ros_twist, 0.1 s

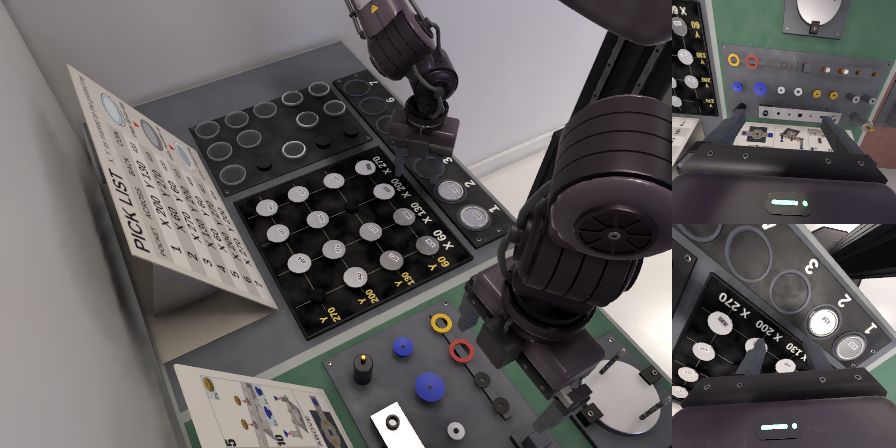R 231 -120 59, 0 0 -100, -70 71 0, 54. L 417 287 236, 0 0 -100, 0 100 0, 110. Base. Camera 658 396 742, -28 -55 -79, -88 47 -2

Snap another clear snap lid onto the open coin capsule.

right_twist: {linear: {x: 0.201, y: -0.145, z: 0.003}, angular: {x: 0.00, y: 0.00, z: 0.00}}
right_gripper: {position: 0.063}
left_twist: {linear: {x: 0.000, y: 0.000, z: 0.000}, angular: {x: 0.00, y: 0.00, z: 0.00}}
left_gripper: {position: 0.110}
cmd_vel: {linear: {x: 0.000, y: 0.000}, angular: {z: 0.00}}
